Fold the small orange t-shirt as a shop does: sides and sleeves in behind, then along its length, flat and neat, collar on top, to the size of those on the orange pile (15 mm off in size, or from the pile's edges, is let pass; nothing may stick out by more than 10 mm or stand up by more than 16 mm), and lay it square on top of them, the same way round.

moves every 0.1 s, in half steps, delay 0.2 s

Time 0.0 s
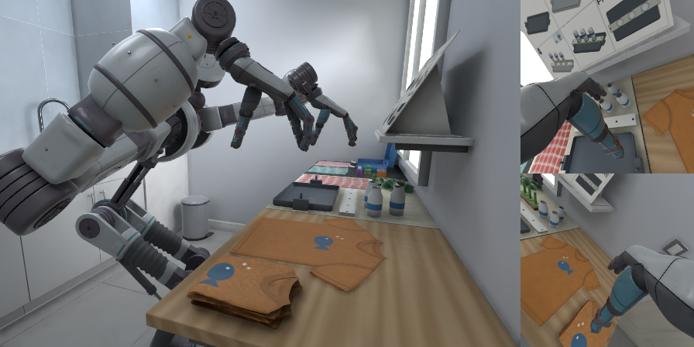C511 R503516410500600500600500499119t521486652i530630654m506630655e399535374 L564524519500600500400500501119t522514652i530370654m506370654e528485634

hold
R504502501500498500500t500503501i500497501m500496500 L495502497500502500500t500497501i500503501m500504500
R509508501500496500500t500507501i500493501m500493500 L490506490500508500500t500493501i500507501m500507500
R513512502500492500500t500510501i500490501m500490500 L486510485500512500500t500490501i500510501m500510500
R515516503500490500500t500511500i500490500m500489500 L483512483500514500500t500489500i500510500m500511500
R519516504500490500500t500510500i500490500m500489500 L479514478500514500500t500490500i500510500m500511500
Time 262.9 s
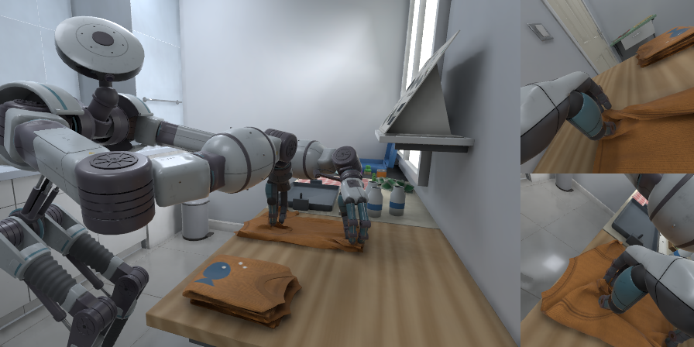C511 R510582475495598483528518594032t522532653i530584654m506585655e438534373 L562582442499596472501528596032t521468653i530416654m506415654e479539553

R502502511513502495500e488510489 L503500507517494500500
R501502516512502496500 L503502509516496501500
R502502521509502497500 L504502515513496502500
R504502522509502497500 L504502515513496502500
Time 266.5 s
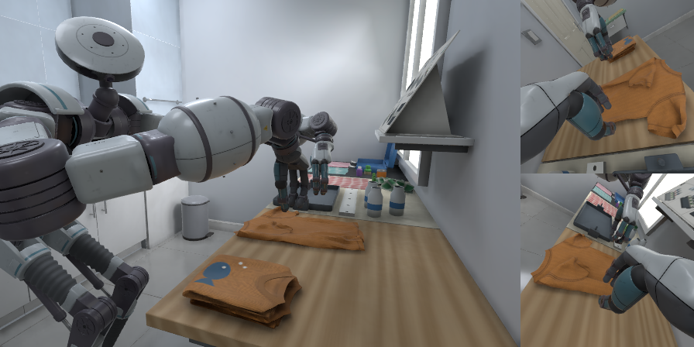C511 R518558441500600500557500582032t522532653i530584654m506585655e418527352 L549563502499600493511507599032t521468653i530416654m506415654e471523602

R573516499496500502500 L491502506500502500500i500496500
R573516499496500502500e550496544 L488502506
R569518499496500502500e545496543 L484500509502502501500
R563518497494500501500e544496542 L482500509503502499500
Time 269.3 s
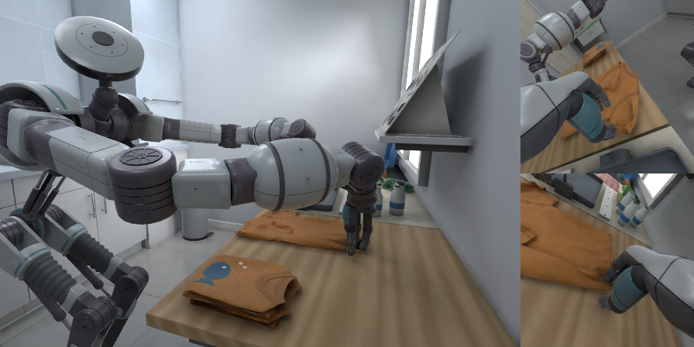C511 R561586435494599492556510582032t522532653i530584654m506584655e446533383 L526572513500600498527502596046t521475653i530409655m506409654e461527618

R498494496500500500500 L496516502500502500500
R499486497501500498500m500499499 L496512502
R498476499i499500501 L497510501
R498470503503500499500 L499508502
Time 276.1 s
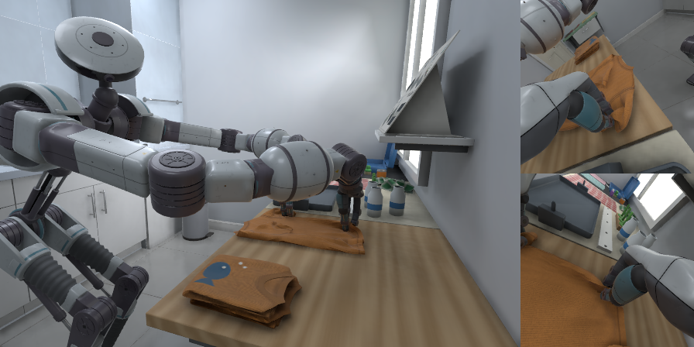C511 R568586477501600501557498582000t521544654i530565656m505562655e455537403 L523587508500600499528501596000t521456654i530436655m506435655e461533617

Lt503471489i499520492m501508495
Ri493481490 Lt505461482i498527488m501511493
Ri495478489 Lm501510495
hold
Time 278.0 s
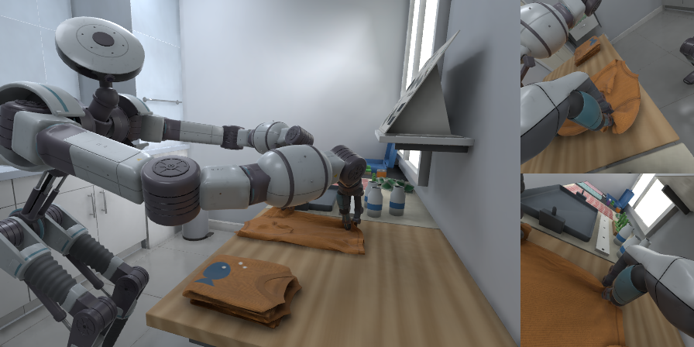C511 R569585476506599509555489583000t519547653i531563655m503561654e453541399 L522579503501600505528495596000t521453654i531437655m506439654e465528613

R499498494513496492500e487516484 L488478468509500497500
R499498494513496492500 L489482466509500497500
R500496490514494490500 L489488466509500497500
R501498488516494491500 L490492469511500498500
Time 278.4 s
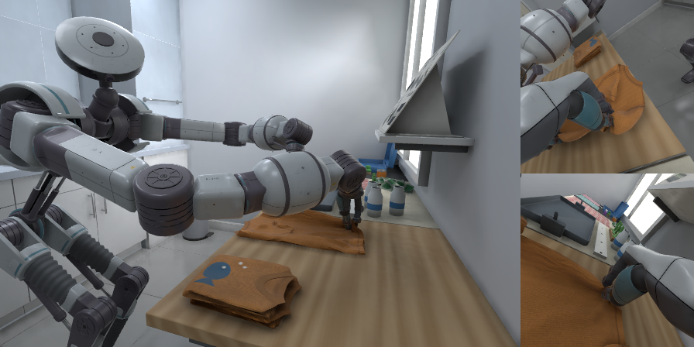C511 R569584475511598518552479583000t519547653i531563655m503561654e450544396 L520573497504599511528488595000t521453654i531437655m506439654e468523608

R500500490516494491500 L490498469511500498500
R498500492516494491500 L491500467509500497500e517482465
R498502492515494493500 L489502466509500497500e517480465
R498500492513496492500 L488506468509500497500
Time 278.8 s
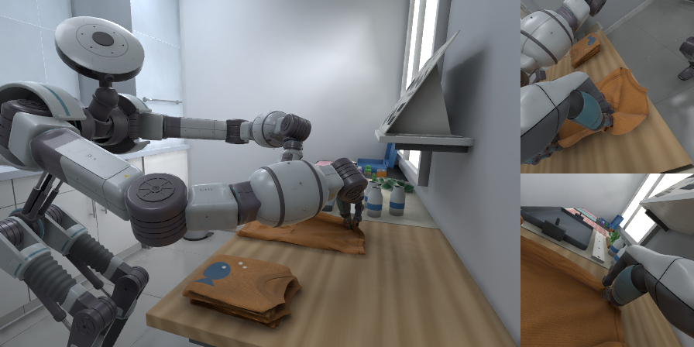C511 R569583474516594529546467582000t519547653i531563655m503561654e447550394 L518571490505598519528480594000t521453654i531437655m506439654e472520601

R497504493512496494500 L487514469509500497500
R500502493512498494500 L490514472509500497500
R500502493512498494500 L489516470509500497500
R500502493512496494500 L490516472509500497500
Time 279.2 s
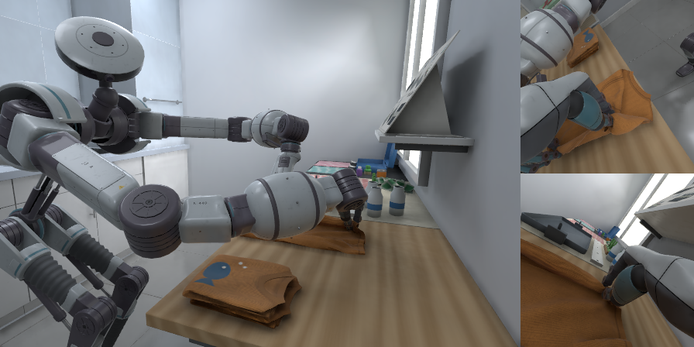C511 R569583472520590539541456580000t519547653i531563655m503561654e445555393 L515573484508596526527473592000t521453654i531437655m506439654e475518594

R499502494511496495500 L491514474509502497500
R499502494508498496500 L493514478509500497500
R498502496507498497500 L492514480507500497500
R499502494507498497500 L492512483507500497500
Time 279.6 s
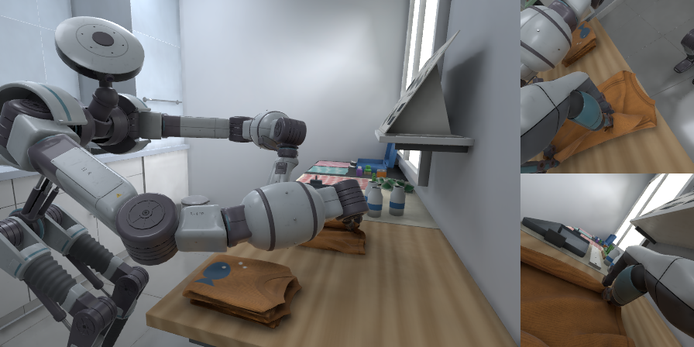C511 R569583471523585547538448577000t519547653i531563655m503561654e443560394 L513576478510594533527466590000t521453654i531437655m506439654e477517587

R499504497507498497500 L493512485506500499500
R501502496505498496500 L493512485506500499500
R499502497504498498500 L496510488506500499500e504492483
R499502497503498499500 L497508491504500498500
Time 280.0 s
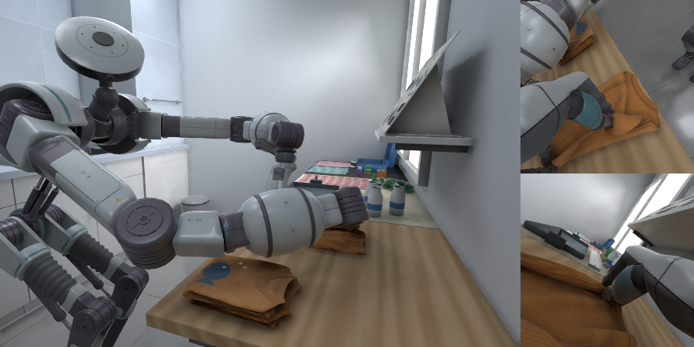C511 R569583471524582551535443574000t519547653i531563655m503561654e442563395 L512579474511592538526461588000t521453654i531437655m506439654e479517582

L497504493
L498502499
hold
hold
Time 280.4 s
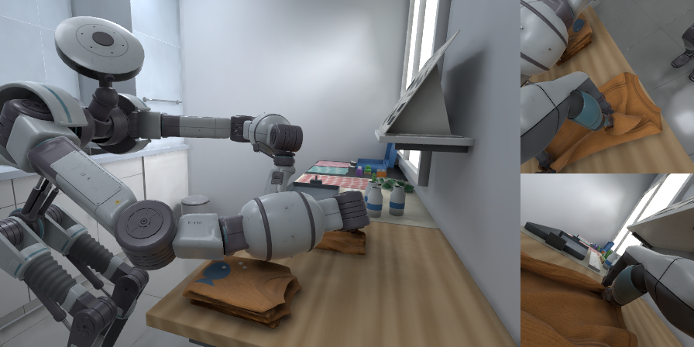C511 R569584470524581553534441574000t519547653i531563655m503561654e442563395 L511580472512591540526458587000t521453654i531437655m506439654e480516579

R500498500497502501500t506534485i497477489 L500498500497500501500t505463483i498525488
R500494500493504503500t505523491i498487494m503496497 L501498503493500503500t503476490i498512495m501500498
R499492502492506504500t503502498i499506499m502512500 L501496503493500503500t502501497i499492499m500486500
R501492503491506506500t503486500i499519500m502516500 L499498504493500503500t501519499i500477499m500480501
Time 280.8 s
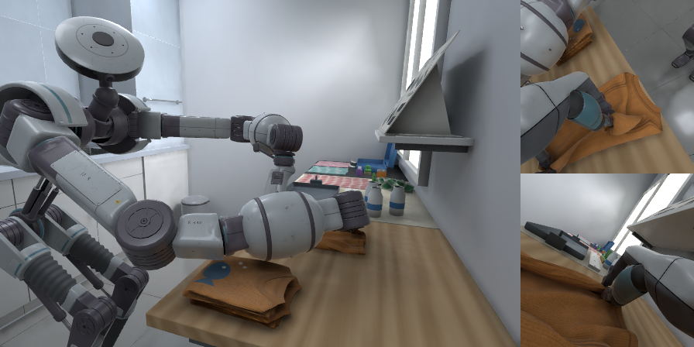C511 R569584470524582552534442574000t519547653i531563655m503561654e442563395 L511580472512591540526459587000t521453654i530437655m506439654e479516579

R501494503489504505500t503482500i498521499m501519500 L501498503493500503500t502523500i501477500m500475501
R500494500489504505500t501482501i499518499m501516500e505474486 L499500504492500502500t501521501i501479500
R499496502489506505500t500493501i500507500m501508500 L501500506491500503500t500508501i500492500
R500496500488506506500i500501500 L500500507488500504500t500501500
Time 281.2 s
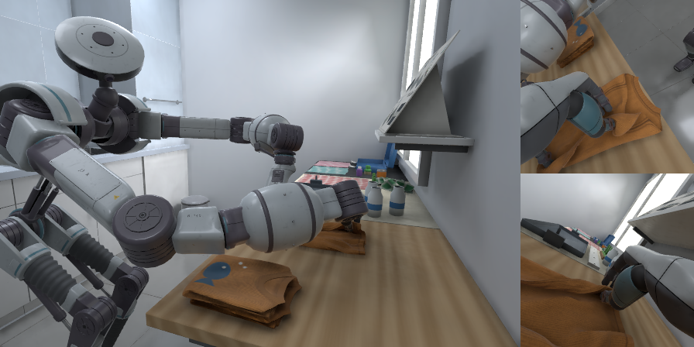C511 R569582470523586546539449576019t521538653i530578655m505576654e442560393 L511580473510593535527464589027t521466653i530418655m506420654e479518582

R501498503486506510500t500502500 L500500507485500504500i500501500
R502496501483506510500i500498500 L498502511482500505500
R502496501483508510500 L495502511481500506500
R500498500482508512500 L495502511481500506500
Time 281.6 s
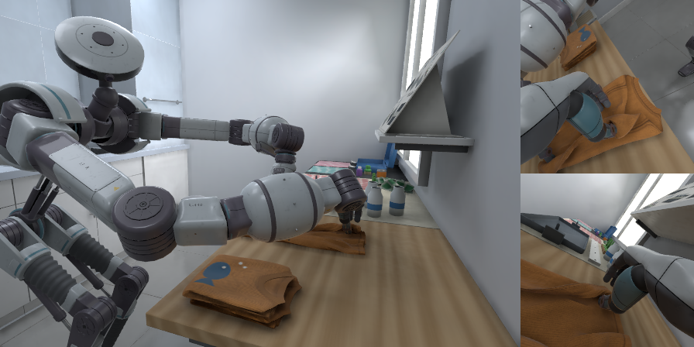C511 R568582470521591537545458579034t522531653i530585654m506585654e443554391 L511580474508596527527472592043t522473653i530410655m506410654e477521587

R500498500482506512500 L493504510481500506500
R500496500482506509500 L493502510482500505500e483520535
R500498500483506510500 L491504506484500506500e486518527
R499498497486506510500 L492502502485500504500e489518519
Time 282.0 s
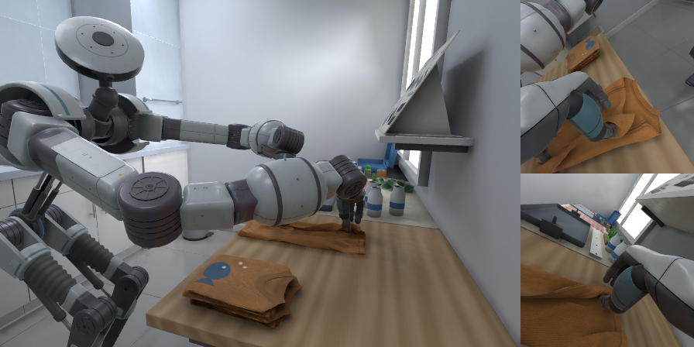C511 R568582469514596524552472581032t521532653i530584654m506585654e446547391 L510580475504599513528486595042t522473653i530411655m506410654e474527595

R499500494487504508500 L490504493488500504500
R498502492487502508500 L492502487491500503500
R498500489489502509500 L490502479493500503500
R498500489490504508500 L489504473493500503500
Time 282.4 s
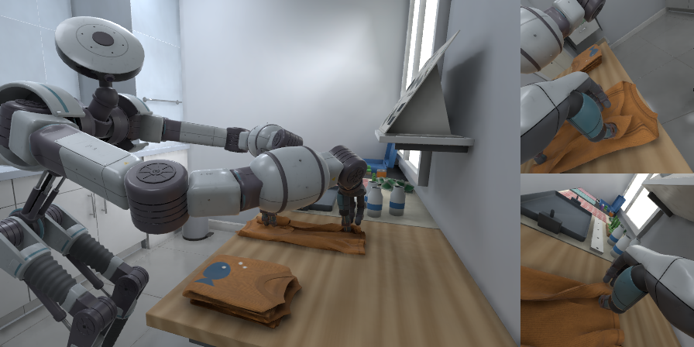C511 R568582468509599513557485581032t521532653i530584654m506585654e449541392 L508581475501600502529498596042t522473653i530411655m506410654e471530600

R495500489490504508500 L489504470492500502500
R495500489487502508500 L490502469492500502500
R498498489487502508500e509476508 L489502470492500502500
R497500491490504508500e508476506 L490502472492500502500
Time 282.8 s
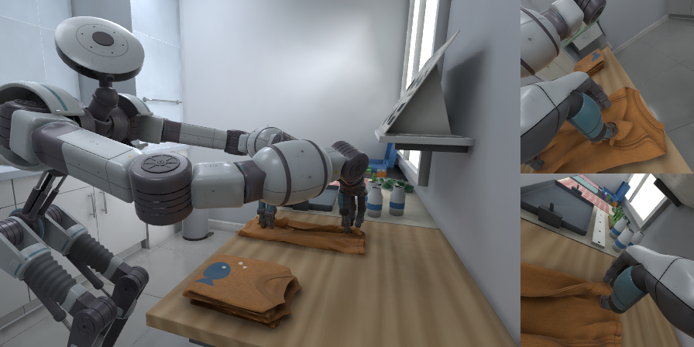C511 R567582466503600505560495580032t521532653i530584654m506585654e451537393 L505581470499600497529503596042t522473653i530411655m506410654e471534598

R496500488 L490502469494498501500
R495498487 L489500466497496501500e508496481
R493498485500502500500 L489500466500496500500
R493496485 L492498473500496500500
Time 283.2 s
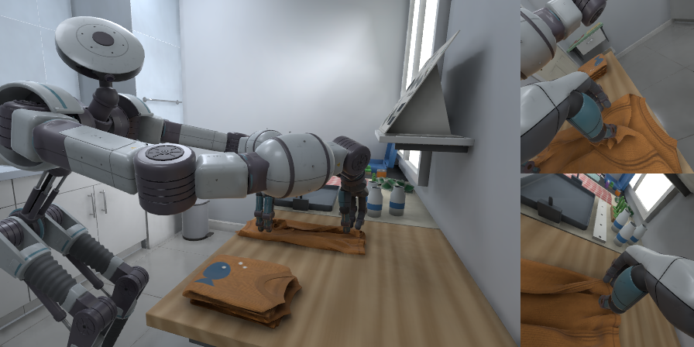C511 R566582463498600498561503579032t521532653i530584654m506585654e452533394 L503582463498600492528509596042t522473653i530411655m506410654e472536595

R492494487500506500500 L497496486500494500500
R490488486500508500500 L501490498503492499500
R489480485501508498500 L505476506503490499500
R487474484503508499500 L508466510503490499500
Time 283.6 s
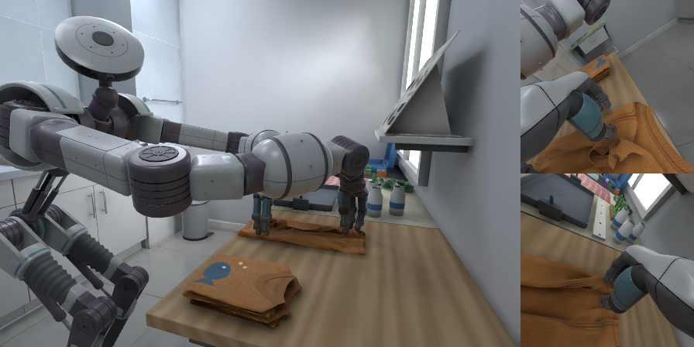C511 R565581460498600498563503577032t521532653i530584654m506585654e450533391 L502581458498600492525508597042t522473653i530411655m506410654e473535592

R486470481503510499500 L513460514503490499500
R485468483501510498500 L513460516504490498500e501466513
R483470479501510498500 L515462520506490499500
R483472479503510499500 L517464521504490501500
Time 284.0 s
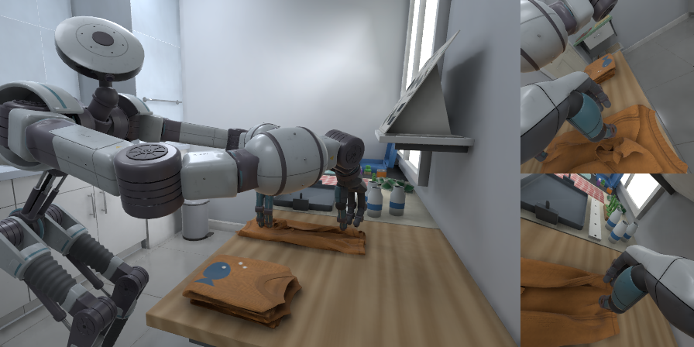C511 R562576457499600499568502573032t521532653i530584654m506585654e447531385 L503575460499600494518506598042t522473653i530411655m506410654e473531593

R484476474503512499500 L520472521502486501500
R484480477500514500500e480486469 L525476524500480500500
R484480474500516500500e481480468 L529480532503476499500
R482480473500516500500 L533480537503476499500
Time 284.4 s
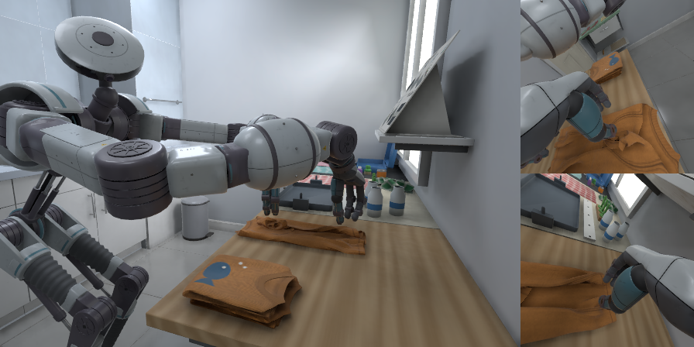C511 R559570452500600500574500567032t521532653i530584654m506585654e443530378 L507568464499600496509504600042t522473653i530411655m506410654e473525597

R482482470500514500500 L536480539502476501500
R480484469500514500500 L544482542502476501500e488478528
R481484468500516500500 L548484547503478499500e487476530
R479484466500516500500 L551484552501478498500
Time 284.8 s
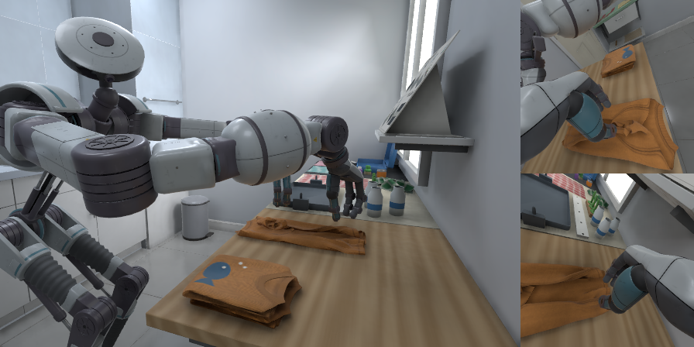C511 R555566446500600500581500558032t521532653i530584654m506585654e438526371 L514563471500600498491502600042t522473653i530411655m506410654e471521602

R478486465499516502500 L555486555501476498500
R479488464501516503500 L560488558503476499500
R478490461502514501500 L561490559503476499500e487488523
R478492461500514500500 L560492558502478501500e488488521
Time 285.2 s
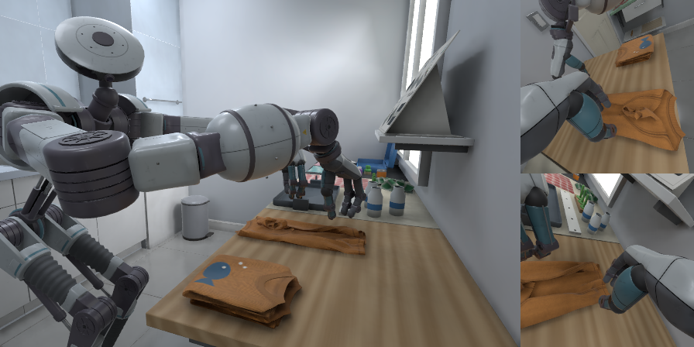C511 R550563439501600500588500548032t521532653i530584654m506585654e433524365 L525560482500600499474501597042t522473653i530411655m506410654e468518608

R485494475 L537494538500486500500e493490514
R495498494 L513500514
L502500501501500498500
hold
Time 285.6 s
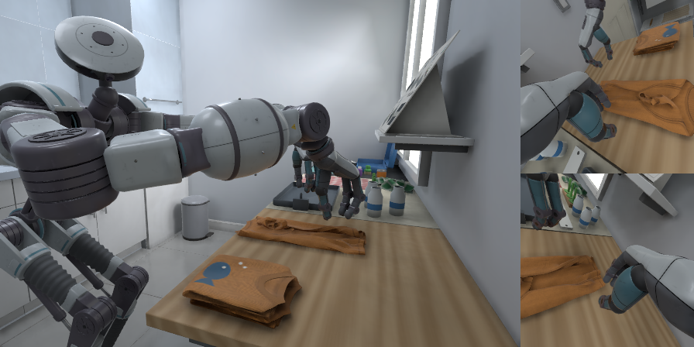C511 R546561432501600500592499540032t521532653i530584654m506585654e428523359 L536558493499600499460500592042t521473653i530411655m506410654e466516612

L497502498501502498500t500499500i500502500m500501500
L486510500498510499500t500496500i500505500m500504500
L477518501496520499500i500505500
L473522503494524501500t500496500i500505500m500504500
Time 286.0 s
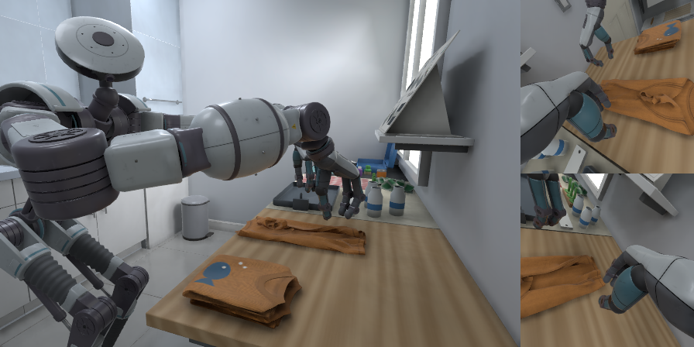C511 R546561432500600500592500540032t521532653i530584654m506585654e428523359 L536558493500600500461500592042t521473653i530411655m506410654e466516613

L473522503493526500500t500497500i500505500m500504500
L474522502494526498500t500497500i500505500m500504500
L473524501496526499500t500497500i500505500m500504500
L476522500496526499500t500496500i500505500m500504500
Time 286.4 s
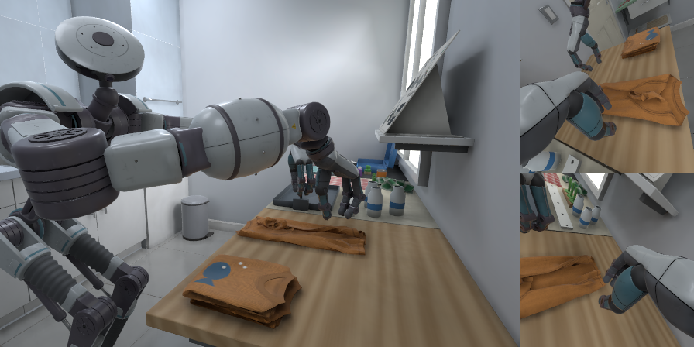C511 R547561432500600500592500540032t521532653i530584654m506585654e428523359 L531562494500600496476504597032t522469653i530418655m506415654e464521615

L476524500494526501500t500496500i500505500m500504500
L477524501494524501500t500496500i500505500m500504500e496518502
L477524501494524501500t499496500i500505500m500504500
L478524500496522499500t499496500i500506500m500504500
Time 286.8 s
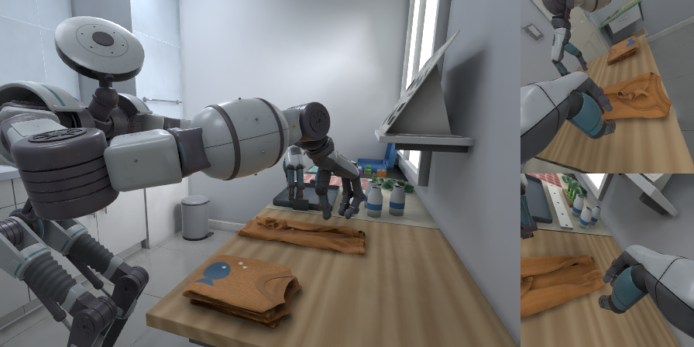C511 R546561432500600500592500540032t521532653i530584654m506585654e428523359 L525567494500600492495508600022t522465653i530424655m506421654e463526616

L478526497497518501500t500496500i500506500m500504500
L477528494499516502500t500496500i500506500m500504500
L478526490497514501500t500496500i500505499m500504500
L479528488497514501500t500496500m500504500
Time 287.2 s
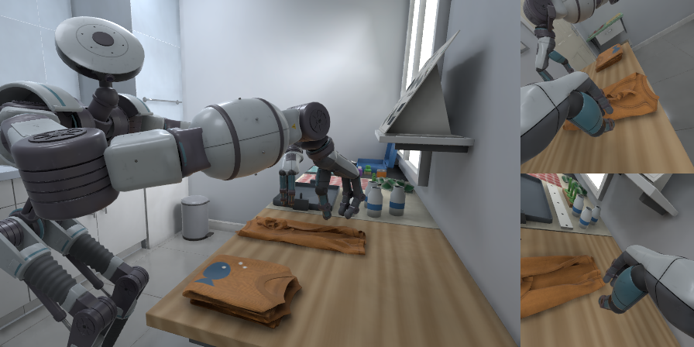C511 R546561432500600500592500540032t521532653i530584654m506585654e428523359 L520573494499599489511511599012t521460653i530431655m506425654e462530616

L480526486497514501500t500496500i500502500m500504500
L483524486499514502500t500496500m500504500
L487522486499514502500t500496500m500504500e507508486
L492520487499510502500t500496500m500504500
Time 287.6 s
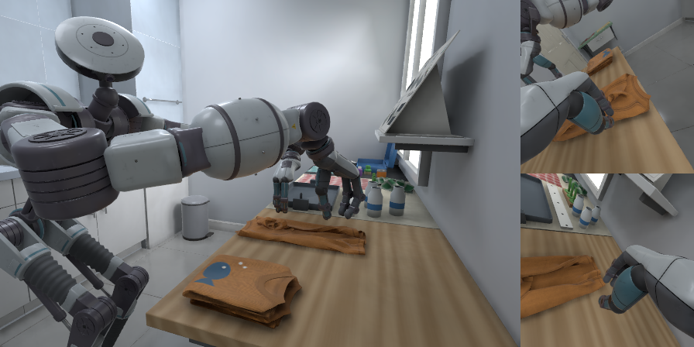C511 R546561432500600500592500540032t521532653i530584654m506585654e428523359 L516578491498599487522513597002t522455653i530435654m506430654e462535614

L495516487t500495500
L495516487t500493498i500507498m500502499
L496514488t502482493i499515494m500505497
L498512492t504471487i498523490m501509495
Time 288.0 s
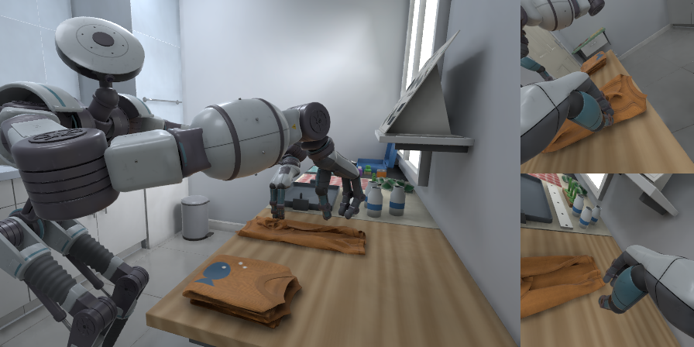C511 R547561432500600500592500540032t521532653i530584654m506585654e428523359 L514583488496599487528514595000t522451653i530435655m506435654e464537611

L499510494t504468485i498524489m501509496
L499510497t505470486
L498510499
hold
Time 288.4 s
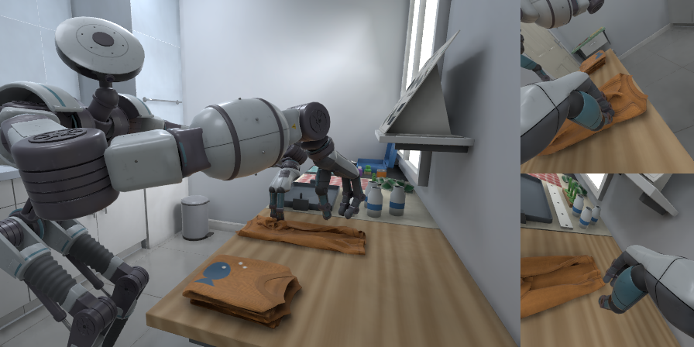C511 R546561432500600500592500540032t521532653i530584654m506585654e428523359 L513585486496599487528514595000t521447652i531438655m507439652e464538610

L500504500
hold
hold
hold
Li499503499m499491501
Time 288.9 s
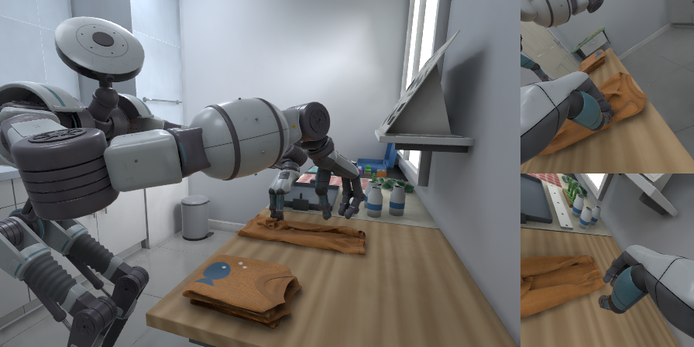C511 R546561432500600500592500540032t521532653i530584654m506585654e428523359 L513586486496599487528514595000t520447652i530438655m507439652e464539610

Li499492502m500491500
Li499492502m500491500
L500502500i499486502m500483506
Li499487502m500483506
Li500486501m500483505
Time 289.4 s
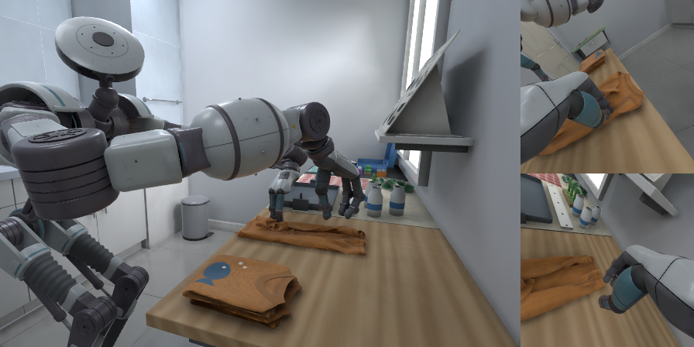C511 R546561432500600500592500540032t521532653i530584654m506585654e428523359 L513586486496599487528514595000t521435648i530425658m506428653e464539610

Li500484501m500482504
Li500485500m500482503
Li500484499m500482502
Li500486498m500481501
